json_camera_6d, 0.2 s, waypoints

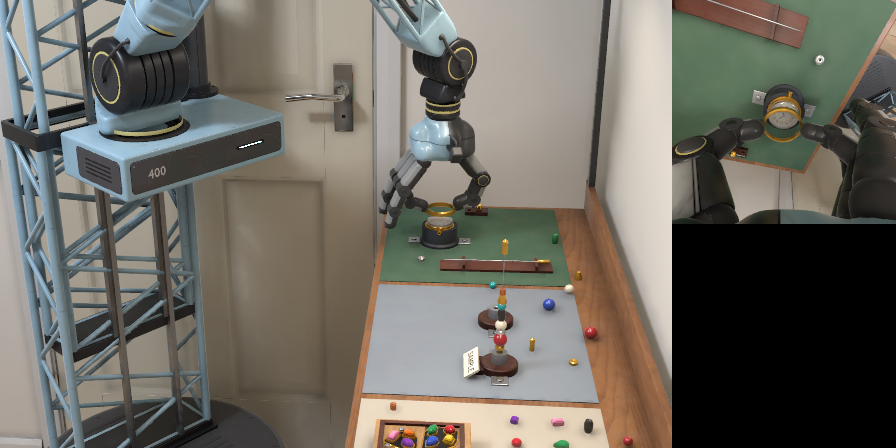R 186 -29 1859, 1 90 43, -99 6 -10, 44, tips 0 -37 158, 30 94 177, 0 31 160, -30 94 176. Camera 765, -2 -92 -39
{"arm": {"position": [0.186, -0.029, 1.859], "rotation": [0.121, 0.425, -0.897, -0.993, 0.063, -0.104], "gripper": 0.044, "thumb": [0.000, -0.037, 0.158], "index": [0.030, 0.094, 0.177], "middle": [0.000, 0.031, 0.160], "ring": [-0.030, 0.094, 0.176]}}

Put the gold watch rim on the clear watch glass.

{"arm": {"position": [0.186, -0.017, 1.859], "rotation": [0.120, 0.425, -0.897, -0.993, 0.063, -0.103], "gripper": 0.029, "thumb": [0.000, -0.034, 0.158], "index": [0.030, 0.094, 0.177], "middle": [0.000, 0.024, 0.157], "ring": [-0.030, 0.095, 0.176]}}
